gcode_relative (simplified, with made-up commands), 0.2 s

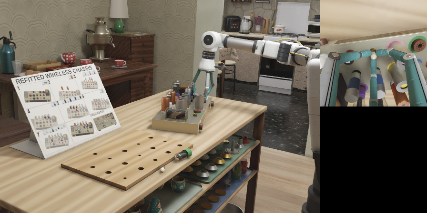R 665 -428 79, 6 7 -100, 33 94 9, 11, tips 0 -12 199, 10 5 200, -10 6 200. Base. Camera -108 1177 548, 51 -81 -28, -84 -54 3

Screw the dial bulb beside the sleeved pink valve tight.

G91 G1 X0.6 Y-0.1 Z-0.2 A0.0 B0.0 C0.0 S16.8
M100 (thumb) 0.0 -2.2 0.2
M100 (index) 2.3 2.1 0.3
M100 (middle) -2.0 1.4 0.3
